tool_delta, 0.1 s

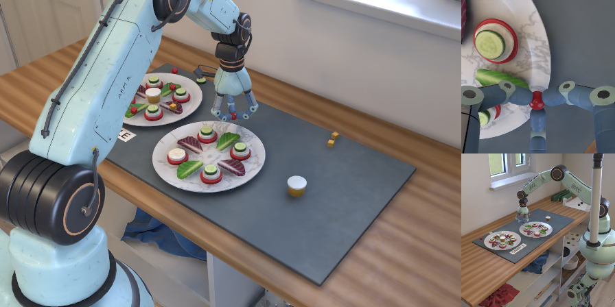R -5 765 1106, 1 100 1, 77 -2 64, 14, tips 0 -16 133, 12 7 133, -13 8 133. Base. Camera 829, -1 63 78, 100 2 0

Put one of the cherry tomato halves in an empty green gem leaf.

R478469505501499485486t500502499i496498497m504498498 B500500500
